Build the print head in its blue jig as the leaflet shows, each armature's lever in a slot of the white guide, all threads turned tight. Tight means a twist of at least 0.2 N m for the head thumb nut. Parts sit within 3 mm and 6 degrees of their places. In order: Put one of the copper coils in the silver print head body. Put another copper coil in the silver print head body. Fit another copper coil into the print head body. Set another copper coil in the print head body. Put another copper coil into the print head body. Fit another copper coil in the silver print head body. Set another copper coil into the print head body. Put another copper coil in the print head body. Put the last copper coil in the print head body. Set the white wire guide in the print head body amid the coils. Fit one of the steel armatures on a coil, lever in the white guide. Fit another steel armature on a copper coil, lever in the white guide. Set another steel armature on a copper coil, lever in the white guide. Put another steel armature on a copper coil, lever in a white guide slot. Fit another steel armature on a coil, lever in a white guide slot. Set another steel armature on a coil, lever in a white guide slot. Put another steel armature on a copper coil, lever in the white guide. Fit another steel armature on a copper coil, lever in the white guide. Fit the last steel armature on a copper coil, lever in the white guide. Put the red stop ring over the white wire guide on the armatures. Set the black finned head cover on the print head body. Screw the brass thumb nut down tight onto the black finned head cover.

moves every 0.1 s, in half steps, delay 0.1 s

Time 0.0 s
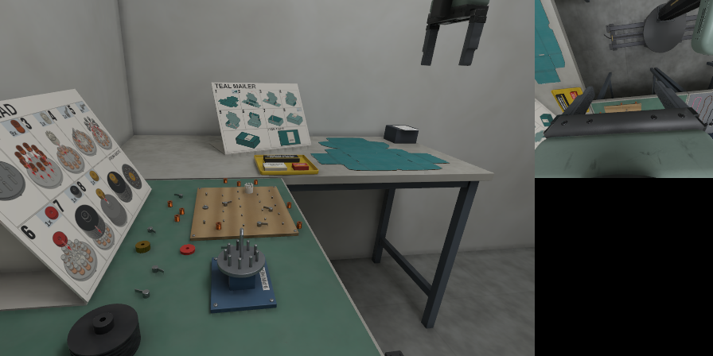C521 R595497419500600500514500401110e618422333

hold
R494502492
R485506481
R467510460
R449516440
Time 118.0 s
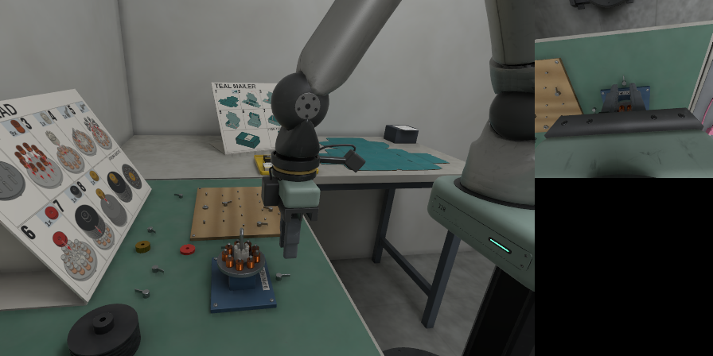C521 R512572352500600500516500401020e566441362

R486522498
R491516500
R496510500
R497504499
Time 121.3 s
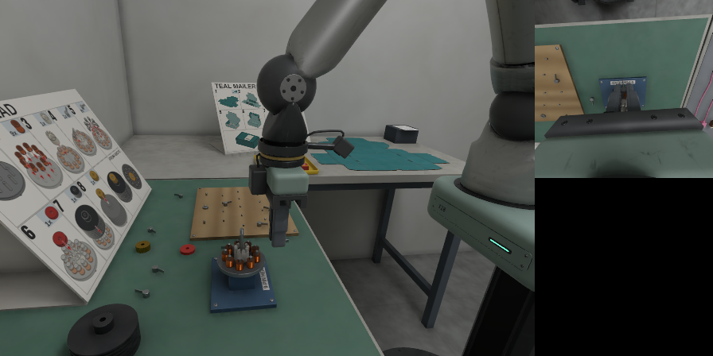C521 R506564350500600500522500402009e567440363

R460464483500462500500
R459484481500462500500
R461500482500464500500
R462516484500464500500
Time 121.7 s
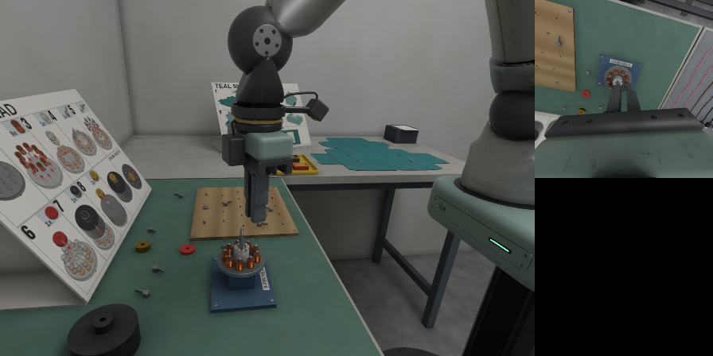C521 R497554346500600500548500412009e566440365

R464528488500464500500
R473540493498468501500
R482546499499474503500
R492538501501484502500
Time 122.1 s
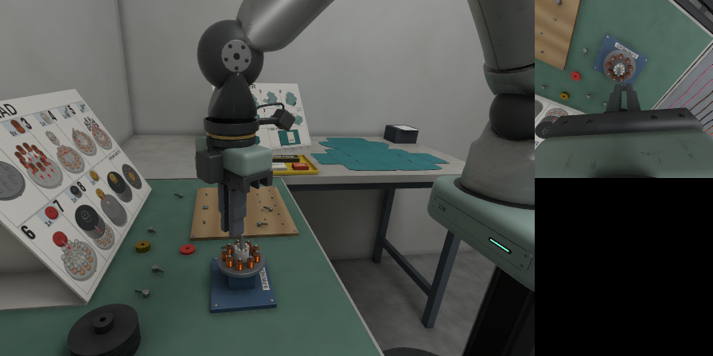C521 R490560343501600500570499428009e558446365

R499524503500494500500
R502512504
R503506503
hold
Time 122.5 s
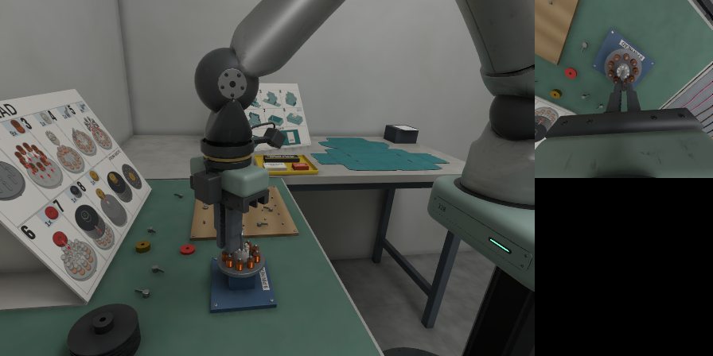C521 R489566344500600500575500434009e555449365

hold
hold
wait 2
R500504500500504500500
R500506500500506500500
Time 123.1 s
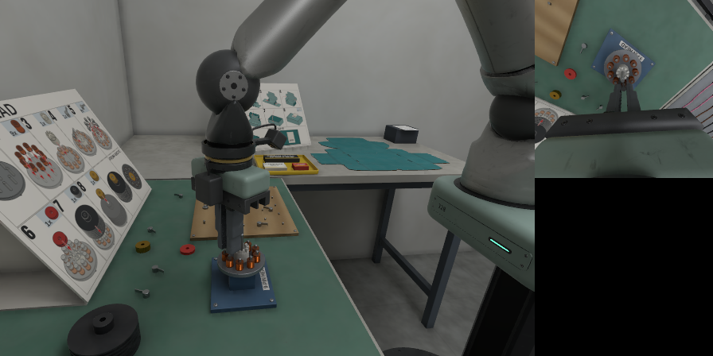C521 R489566344500600500575500433009e555449365

R500506500500504500500
R500506500
R500508500
R500508500
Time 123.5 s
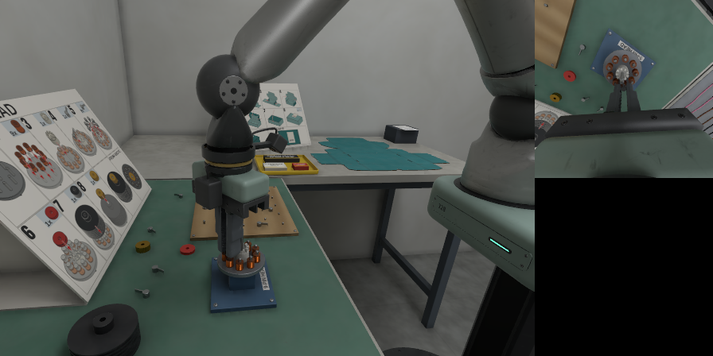C521 R489568344500600500573500432009e555450364

R500506500
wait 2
R500500500
R500502500500500500510
R500502500500500500506
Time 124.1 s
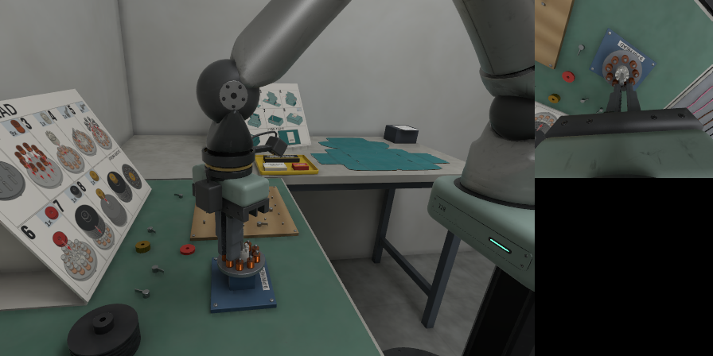C521 R489569344500600500573500432009e554450364

hold
hold
hold
hold
R500484500
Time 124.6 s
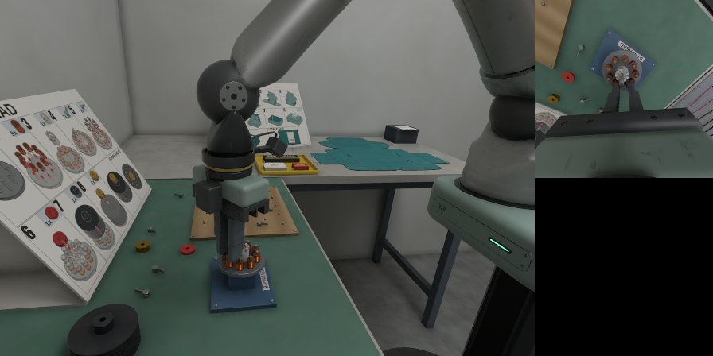C521 R489569344500600500573500432015e554450364

R500464504500500500505
R496444526500496500500
R492438550500492500500
R488454576500488500500
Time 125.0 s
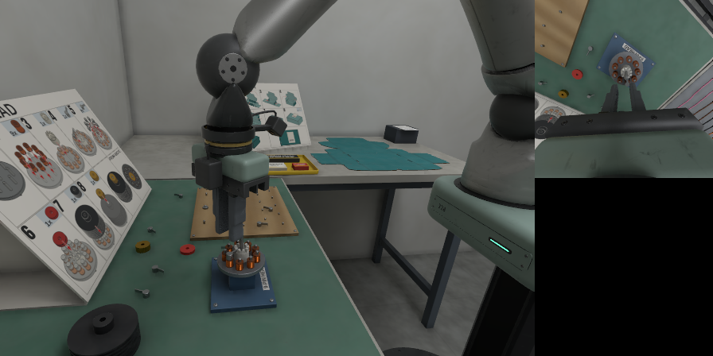C521 R489560348500600500574500433020e557447366

R482478593500484500500
R479498601500482500500
R483508604500482500500
R482518602500482500500
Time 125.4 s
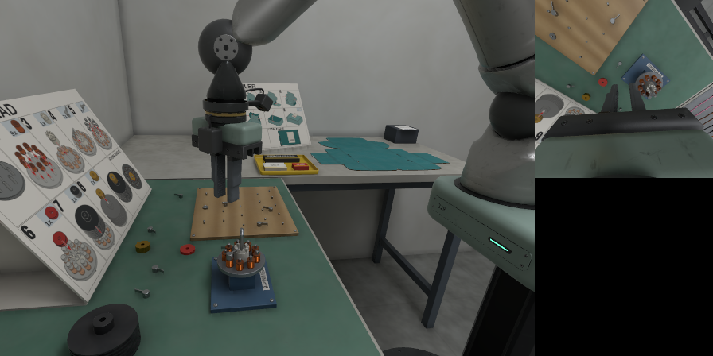C521 R485556368500600499582500443020e558444377

R481526600500482500500
R482532598500482500500
R484534597500482500500
R483538595501484502500
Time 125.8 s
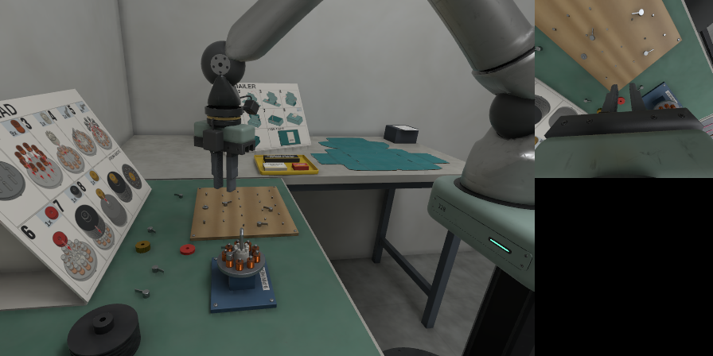C521 R481562391500600499589499455020e553447389

R483542591501486502500
R486540576500486500500
R489538560500490500500
R494530536500494500500
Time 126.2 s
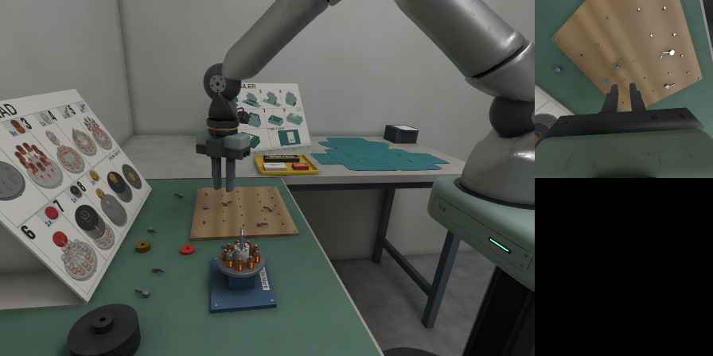C521 R478570409500600499594499465020e548454400

R498520516
R499510507
hold
hold
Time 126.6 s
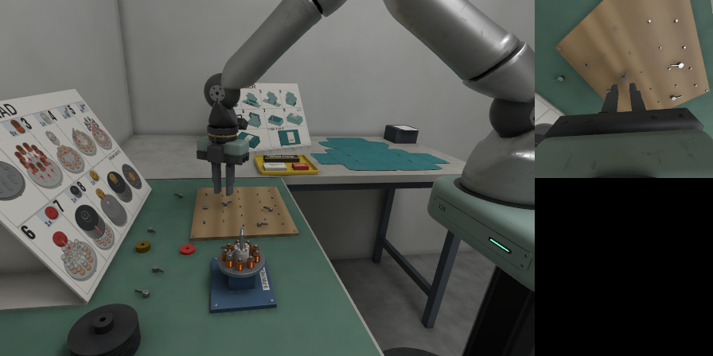C521 R477574413500600499594499467020e546458404

hold
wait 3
R502510499500498500500
R502520499
R500528500
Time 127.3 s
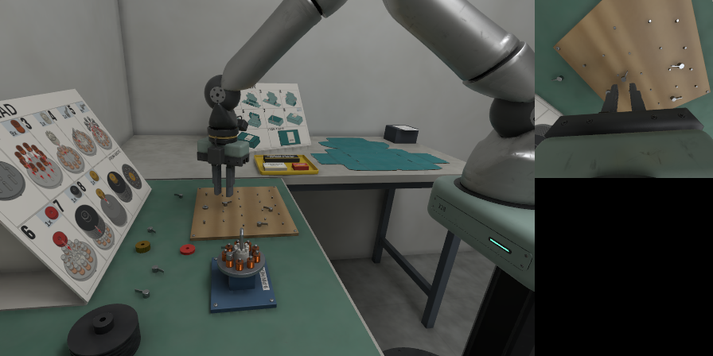C521 R478576413500600499595499468020e546458404

R500530500e488514492
R500524500e490512491
R500514500e495508498
R501506502501498502500e498502501
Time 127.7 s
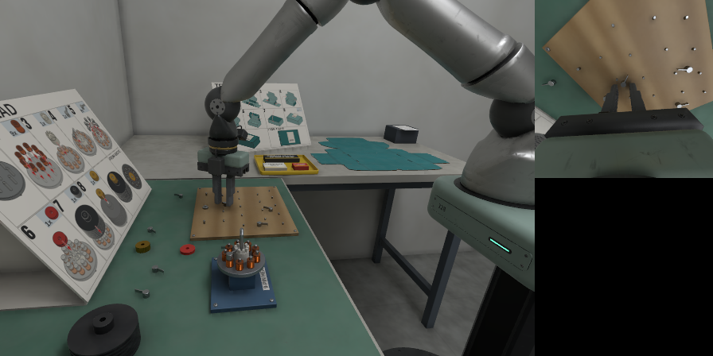C521 R478581413500600499595499468020e543461403

R500502500
R500500500500500500500
R500500500500500500487
hold
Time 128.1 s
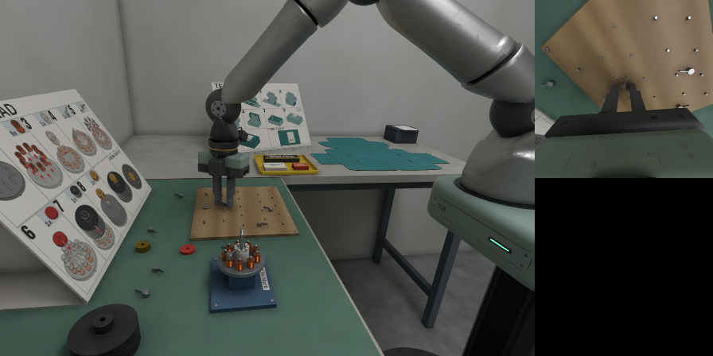C521 R478582413500600499595500468020e543461403

hold
hold
hold
R500500500500500500497
R500500500500500500504
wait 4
R499484498500500500505
R501466493
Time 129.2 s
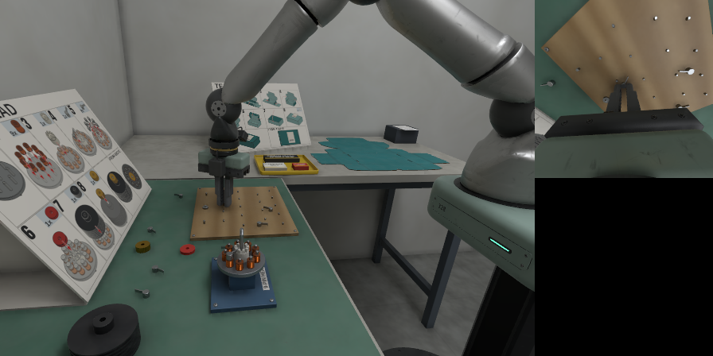C521 R478582413500600499595500468009e543461403

R507450471500492500500
R510440445500482500500
R517442425501478497500
R519450415501476497500
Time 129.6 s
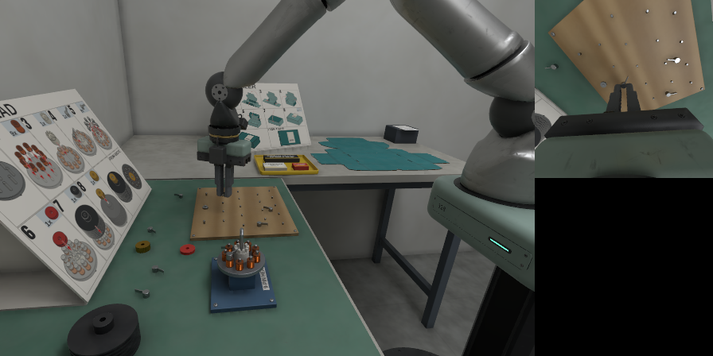C521 R479572406499600499597501475009e548454400

R518458409500474500500
R519462406500472500500
R519466404500472500500
R519472404500470500500
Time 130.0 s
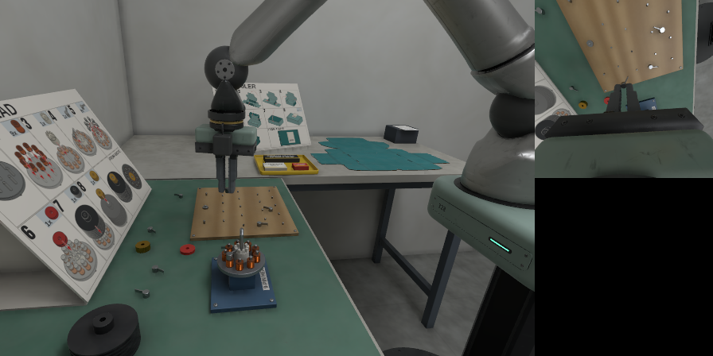C521 R483561387500600500600500495009e554447391

R520476403499470498500
R522480402499470498500
R521486401498468501500
R521492401498468501500
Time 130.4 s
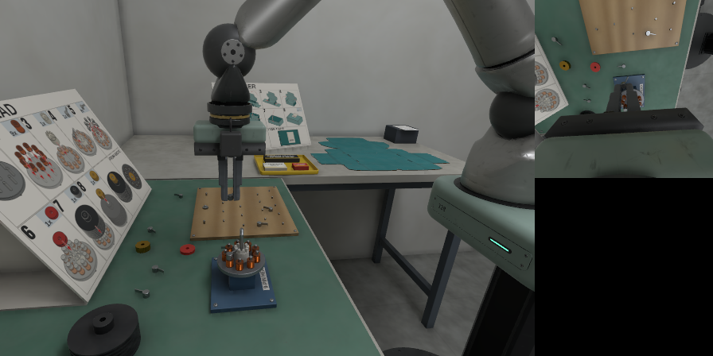C521 R487556365500600500598500518009e558443384

R523506404500468500500
R523522413500468500500
R518540442500474500500
R510550474498484501500
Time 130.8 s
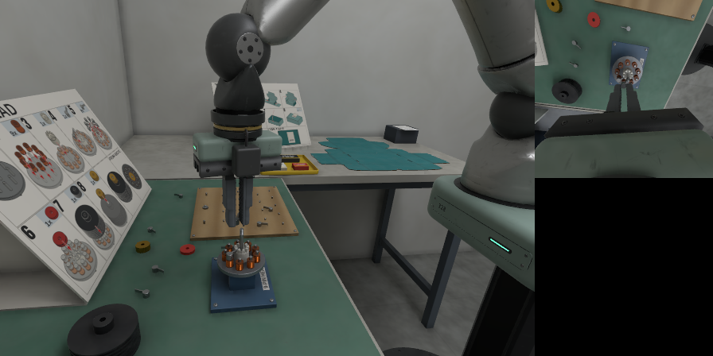C521 R493557344500600500591500542009e557444376

R506540495500492500500
R502524504
R500512504
R499506503
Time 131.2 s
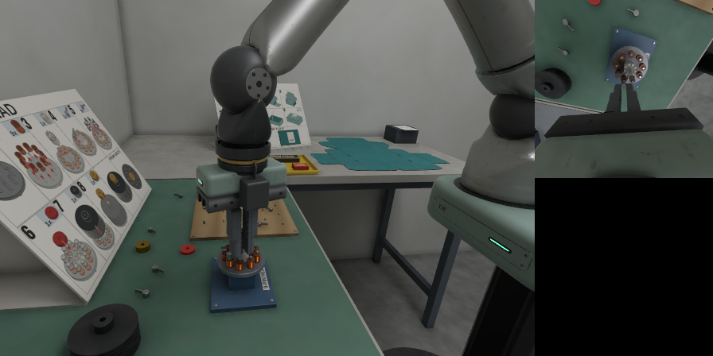C521 R494566341500600500587500549009e554448374

hold
hold
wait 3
R500502500
R502504499
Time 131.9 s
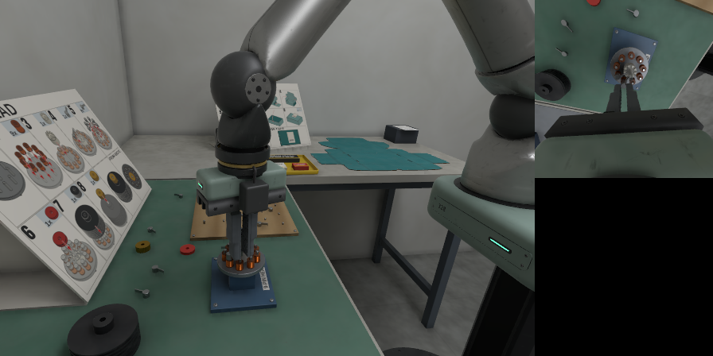C521 R494566341500600500587500549009e554448374

R502506499
R500506500
R500508500
R500508500
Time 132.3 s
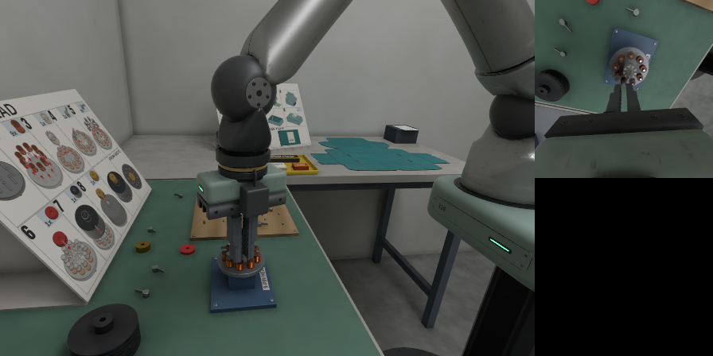C521 R494568341500600500587500549009e553448374

hold
R500502500
hold
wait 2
R500502500500500500510
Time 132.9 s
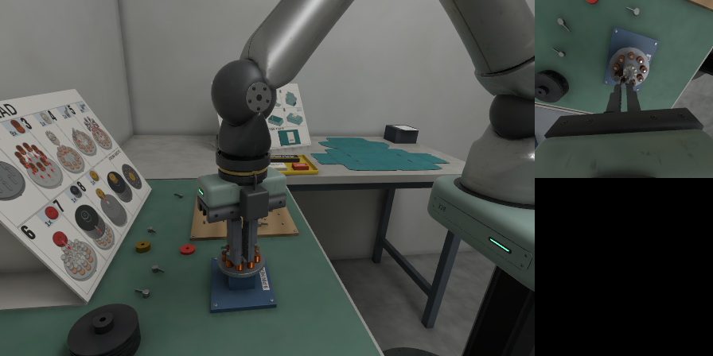C521 R494569341500600500587500549009e553449374

R500502500500500500506
hold
hold
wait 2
R500482500
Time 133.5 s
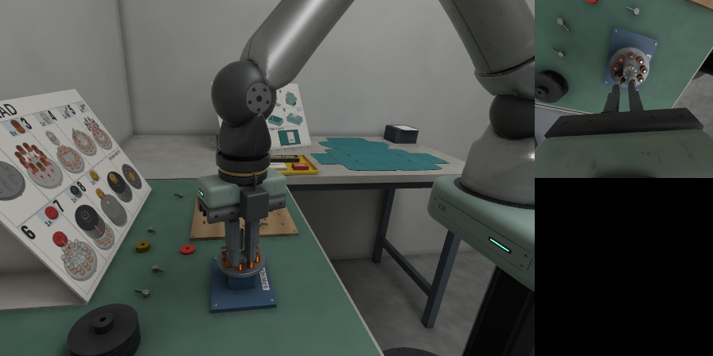C521 R494569341500600500587500549015e552449374

R499464503500502500505
R498452510498516501500
R496452515500528500500
R496464520500534500500
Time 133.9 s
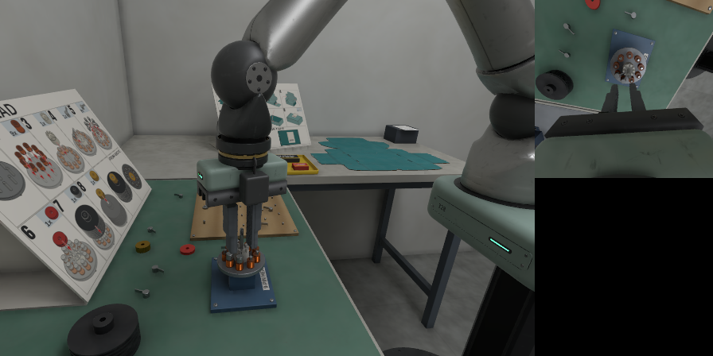C521 R494562342500600499590501544020e556446375

R495478518499536498500
R496486520499538498500
R496490520500538500500
R496494520500536500500
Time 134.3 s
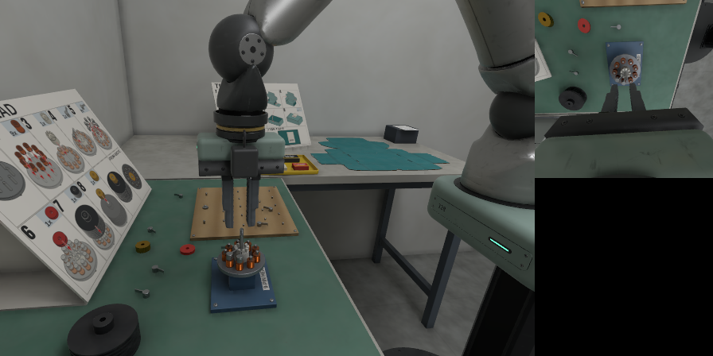C521 R493556346500600499598500518020e559443376

R496496520500536500500
R496498520502536499500
R496500520502536499500
R494502520500538500500
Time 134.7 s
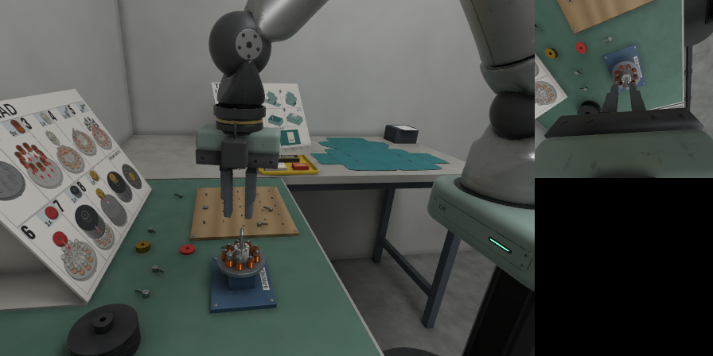C521 R492555350500600500599500490020e560442375

R496502520500538500500
R496504520500536500500
R495506518500536500500
R496506520500536500500
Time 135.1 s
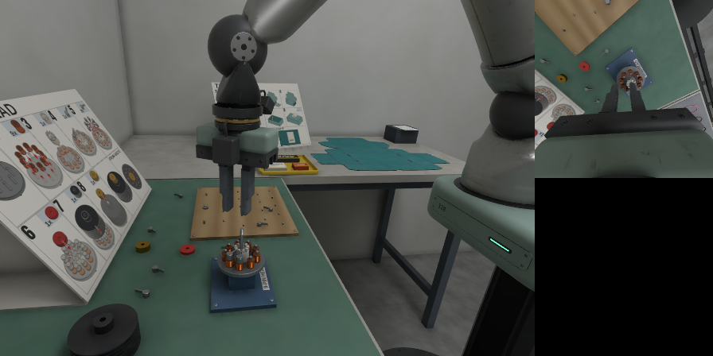C521 R491556355500600500592500462020e560442375

R496508520500536500500
R496510520500538500500
R494512520500536500500
R496512520500536500500
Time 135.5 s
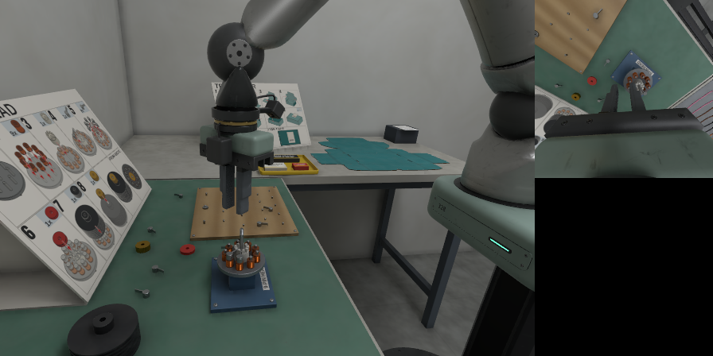C521 R490557359500600500577500437020e559443374

R496514520500536500500e494508487
R496516520500536500500
R496518520500538500500
R496520519500536500500
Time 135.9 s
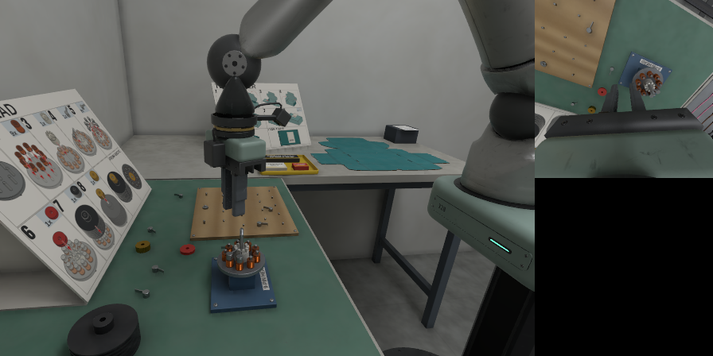C521 R489561363500600499557500418020e558444372

R496522520500536500500
R494528520500536500500
R496532520500536500500
R496540515500532500500
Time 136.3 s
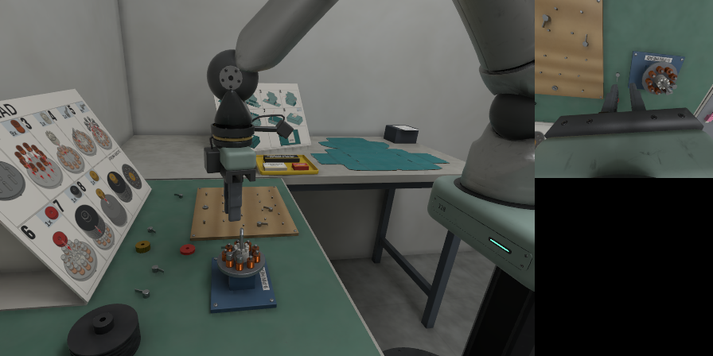C521 R488566368500600499531499405020e555447371

R497542512500526500500
R497536508500514500500
R499524503500506500500
R501514502
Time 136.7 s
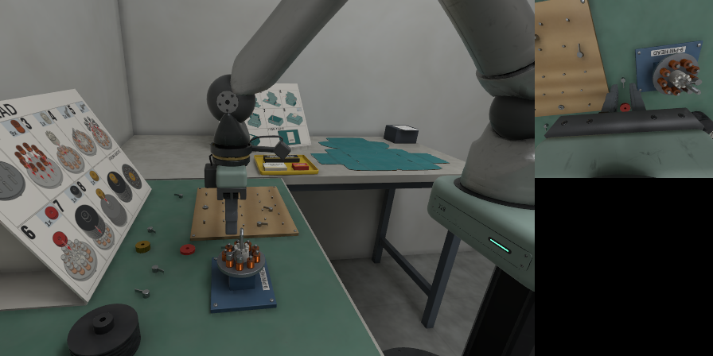C521 R487574371500600499512499401020e551452371

hold
hold
hold
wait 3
R499510498
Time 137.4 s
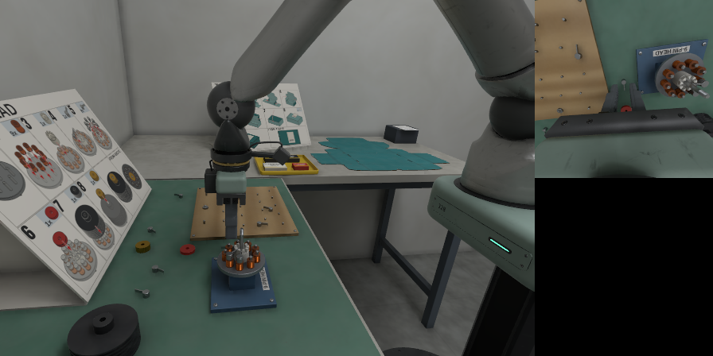C521 R487576371500600499511499401020e550453370

R499522498
R500530500500498500500
R500530500
R498522501
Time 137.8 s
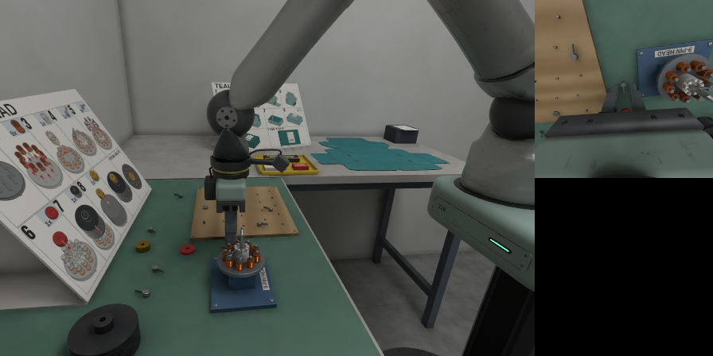C521 R487580371500600499512499401020e548455370

R500514500
R500506500
R500502500
R500500500500500500487
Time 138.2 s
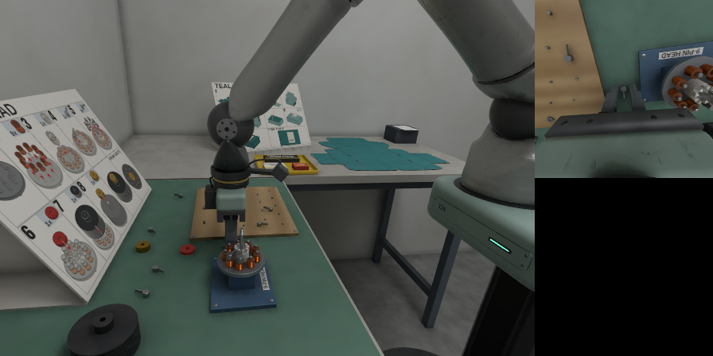C521 R487584371500600499512499401020e546457370

hold
hold
hold
hold
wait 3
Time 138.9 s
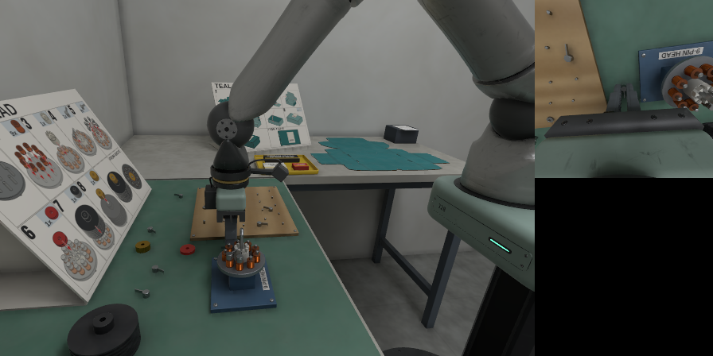C521 R487584371500600499512499401009e546457370

R500500500500500500497
R500500500500500500504
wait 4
R500484500500498500505
R502466499500494500500
R506458493500482500500
R510460487500470500500
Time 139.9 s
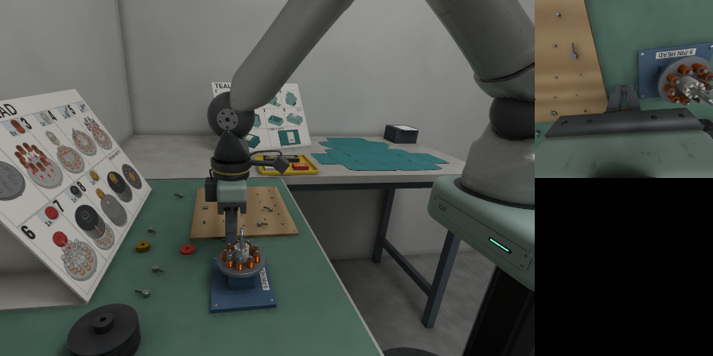C521 R487579370500600499516499401009e548455371

R511466486500466500500
R511470486500464500500
R511476484500464500500
R512478484500464500500
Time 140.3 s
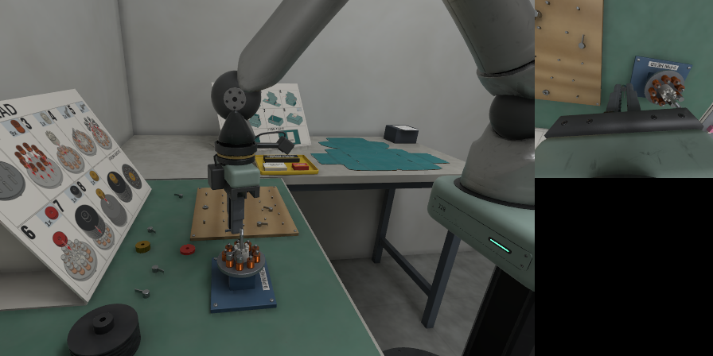C521 R489571367500600499542499409009e553449372

R511480484502464499500
R511482484500464500500
R511484484500464500500
R511484484500464500500
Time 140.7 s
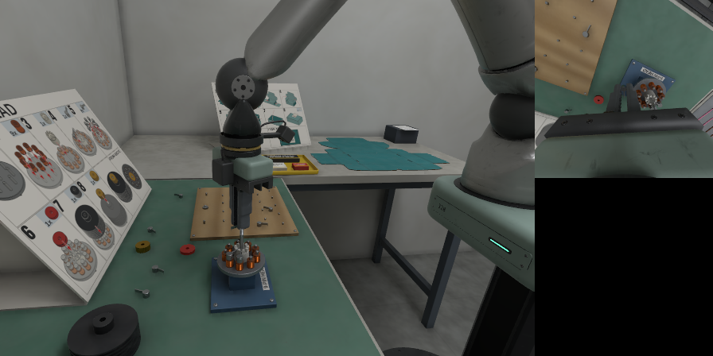C521 R492567364500600500565500424009e556446373

R512488482500464500500
R509490481500464500500
R509490481500464500500
R509494481500464500500
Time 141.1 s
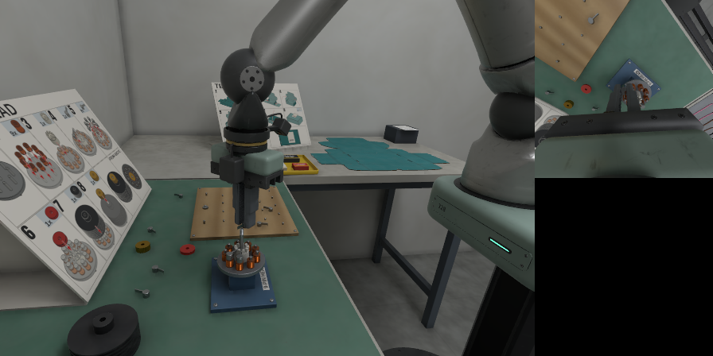C521 R494564360500600500584500446009e558444375

R507500482500468500500
R505506482500476500500
R502510486500484500500
R500512491500492500500
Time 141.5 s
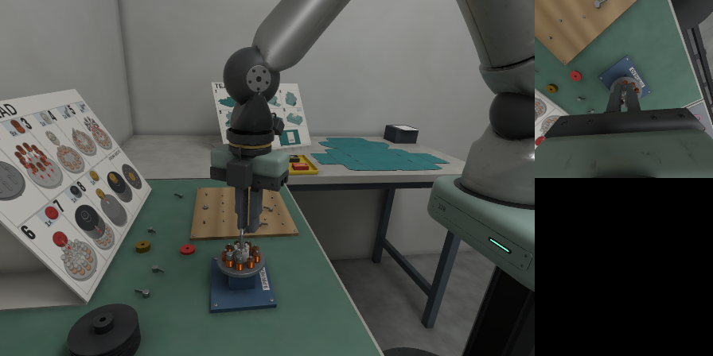C521 R496565356500600500594500465009e559443375

R499508494500496500500
hold
R499502498
hold
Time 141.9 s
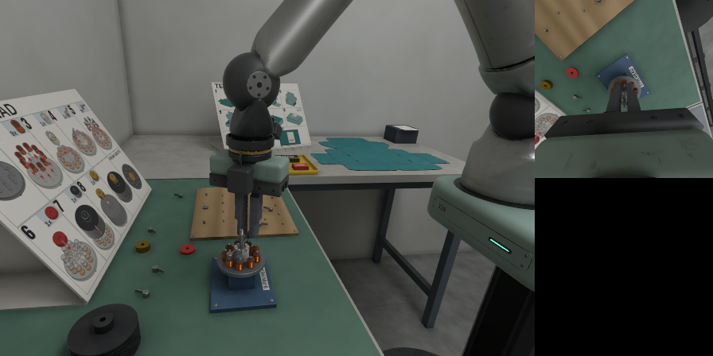C521 R496566355500600500595500468009e558444374

R500500500
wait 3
R500502500
R500504500
R500506500
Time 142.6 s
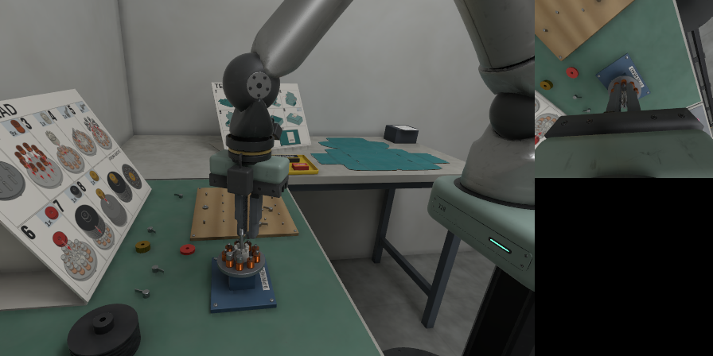C521 R496566354500600500595500468009e557444374

R503508501
R503508501
R500508500
hold
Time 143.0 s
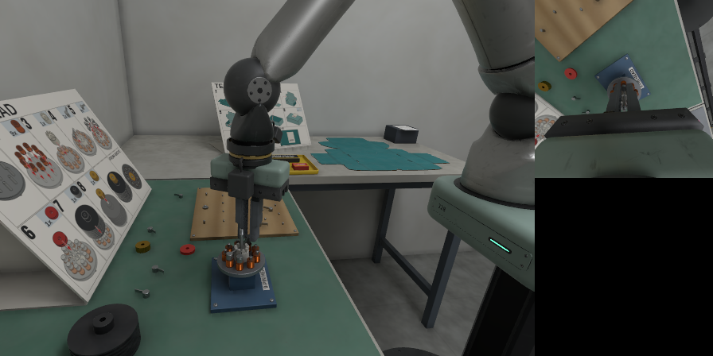C521 R496568355500600500595500468009e557445374

hold
hold
R500502500
R500502500500500500510
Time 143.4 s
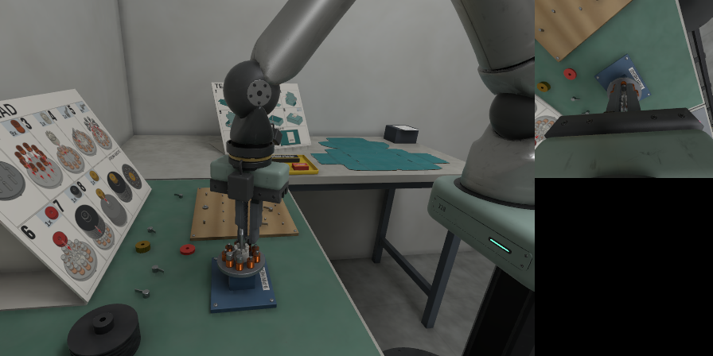C521 R496569355500600500595500468009e556445374

R500502500500500500506
hold
hold
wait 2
R500484500
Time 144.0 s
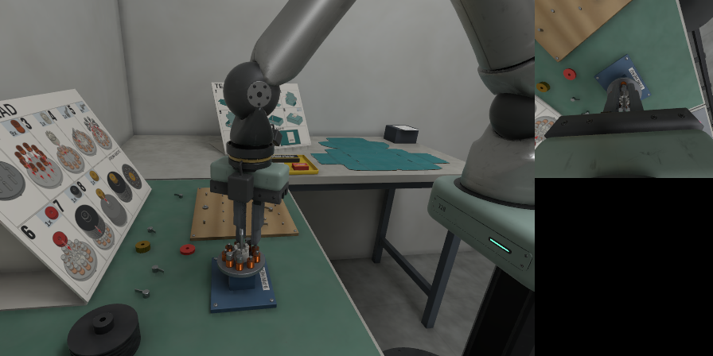C521 R496569355500600500595500468015e556446374

R500470504500504500505
R503472516500516500500
R503482527500528500500
R503490531500534500500
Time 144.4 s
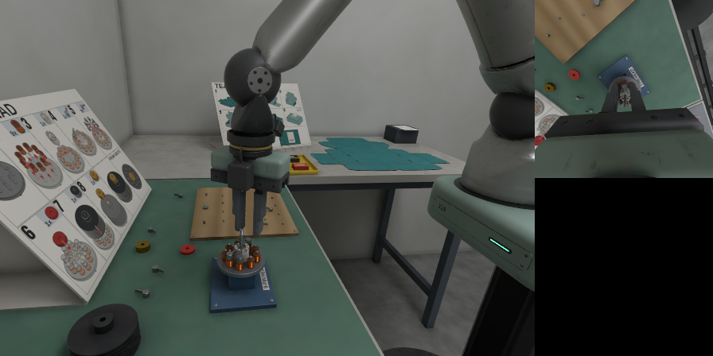C521 R496564356500600500593500463020e559443375

R504496533500534500500
R502500534500534500500
R502502534500536500500
R502504534500536500500
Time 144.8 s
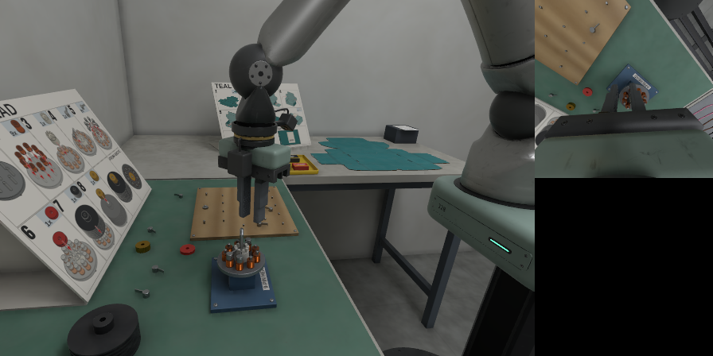C521 R497563363500600500580500440020e561441376

R504506533499534498500
R504506533499534498500
R504508533500536500500
R504508533500536500500
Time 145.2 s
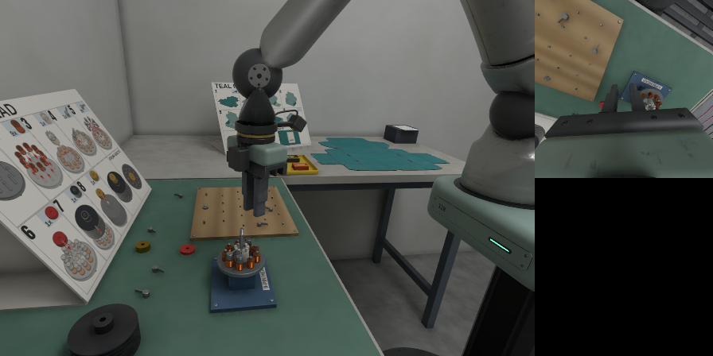C521 R497564371500600499561499420020e561441378

R504508533500534500500
R502510534500534500500
R504510533500536500500
R502512534502536499500
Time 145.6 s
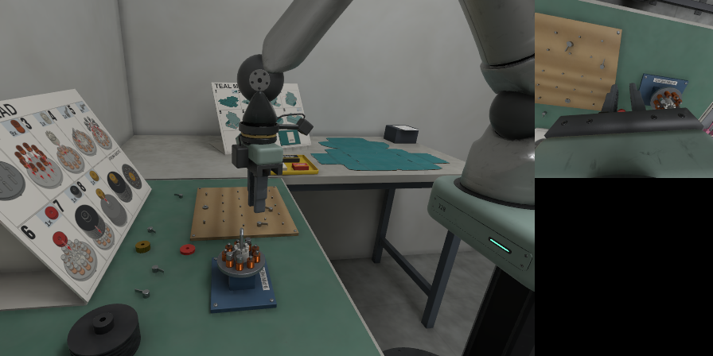C521 R498566378500600499537499407020e560441379

R504514533500534500500
R504516533500534500500
R504516533500534500500
R503518527500530500500
